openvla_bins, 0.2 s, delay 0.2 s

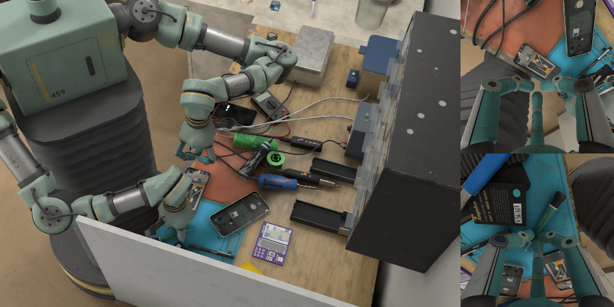R -142 211 1365, -2 58 82, -30 -78 55, 4, tips 0 -15 146, 6 6 145, -5 5 145. L -89 11 1339, -6 62 78, 74 56 -38, 12, tips 0 14 133, 12 -7 133, -12 -7 133. Base. Camera 1259, 1 -58 -82

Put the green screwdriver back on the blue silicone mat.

128 129 129 128 129 125 0 128 128 128 128 128 128 128 128 128 128 128 128 128 128 128 22 128 128 128 128 128 128 128 128 128 128 128 128
